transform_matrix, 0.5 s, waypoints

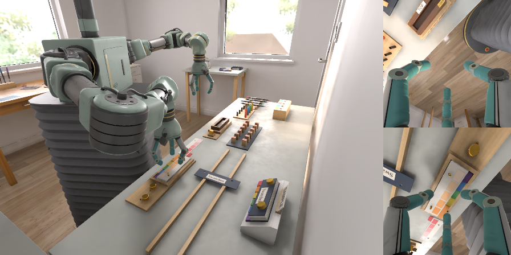R 330 -188 58, 4 0 -100, -90 44 -3, 61, tips 0 -39 146, 33 20 146, -34 19 146. L 405 281 170, 1 0 -100, -62 -78 -1, 75, tips 0 46 146, 39 -23 146, -39 -23 146. Base. Camera 470 -782 460, -10 90 -43, 100 10 -3
right matrix: -0.435 -0.900 0.035 0.330 -0.900 0.435 -0.004 -0.188 -0.011 -0.034 -0.999 0.058; gripper: 0.061; thumb: 0.000 -0.039 0.146; index: 0.033 0.020 0.146; middle: -0.034 0.019 0.146
left matrix: 0.782 -0.624 0.005 0.405 -0.624 -0.782 0.003 0.281 0.002 -0.005 -1.000 0.170; gripper: 0.075; thumb: 0.000 0.046 0.146; index: 0.039 -0.023 0.146; middle: -0.039 -0.023 0.146
base: 0.000 0.000 0.000

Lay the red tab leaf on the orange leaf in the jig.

right matrix: -0.434 -0.901 -0.005 0.374 -0.901 0.434 -0.002 -0.004 0.004 0.004 -1.000 0.046
left matrix: 0.782 -0.624 0.005 0.406 -0.624 -0.782 0.002 0.282 0.003 -0.005 -1.000 0.169; index: 0.040 -0.023 0.146; middle: -0.040 -0.023 0.146
